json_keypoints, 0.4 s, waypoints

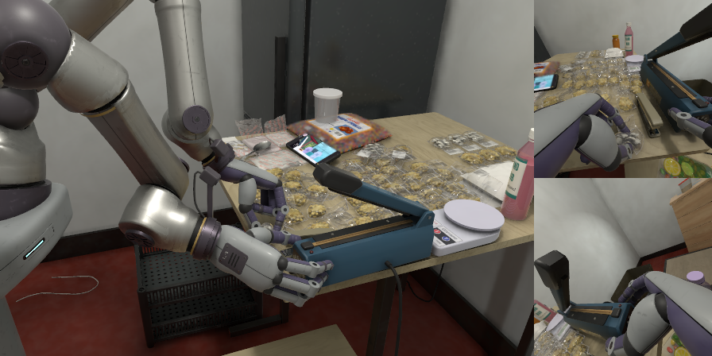R 586 154 792, 62 69 -37, 71 -69 -11, 61, tips 17 12 137, 26 89 138, 5 90 138, -15 92 134. L 497 253 756, 29 -40 -87, -70 -71 9, 0, tips 17 -38 135, 24 -64 136, 6 -31 81, -11 -28 71. Camera 654 -395 1212, -21 86 -46, 97 24 1
{"right": {"points": [511.4, 70.5, 836.8, 556.8, 181.7, 796.7, 614.2, 125.6, 787.6], "thumb": [16.7, 12.4, 137.2], "index": [25.9, 89.1, 138.1], "middle": [5.5, 90.4, 137.9], "ring": [-15.4, 91.6, 134.1]}, "left": {"points": [462.3, 301.0, 860.6, 489.7, 246.1, 757.0, 503.7, 260.3, 755.2], "thumb": [16.7, -37.6, 135.1], "index": [23.6, -63.8, 136.4], "middle": [5.5, -31.1, 80.9], "ring": [-11.0, -27.7, 71.2]}}

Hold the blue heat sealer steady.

{"right": {"points": [510.9, 71.1, 836.7, 557.8, 180.8, 796.4, 612.1, 127.9, 787.8], "thumb": [16.7, 16.1, 137.2], "index": [25.9, 88.8, 138.1], "middle": [5.5, 90.4, 137.7], "ring": [-15.4, 92.0, 134.1]}, "left": {"points": [462.3, 300.9, 860.3, 489.6, 246.0, 756.7, 503.6, 260.1, 754.9], "thumb": [16.7, -37.4, 136.2], "index": [23.6, -63.1, 136.7], "middle": [5.5, -32.6, 84.2], "ring": [-11.0, -28.5, 74.2]}}
